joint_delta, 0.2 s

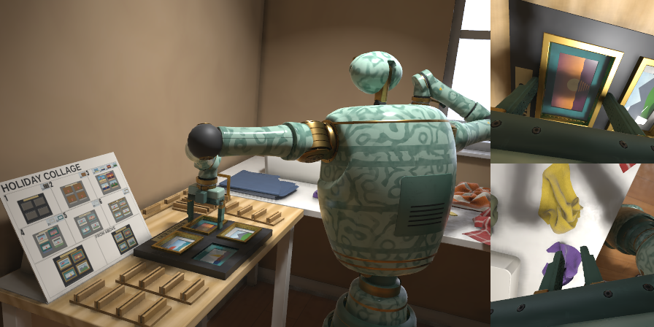R joints 102 84 -54 129 -137 162 -94, 321 -370 306, -1 1 -100, -96 29 1, 26. L joints 65 97 -78 121 -122 80 -43, 337 460 38, 0 0 -100, -74 -67 0, 98. Torso joints 254. Base. Camera -1041 946 605, 89 -40 -24, -40 -92 6

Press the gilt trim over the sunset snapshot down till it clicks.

L499498499500499499504490 B500500500
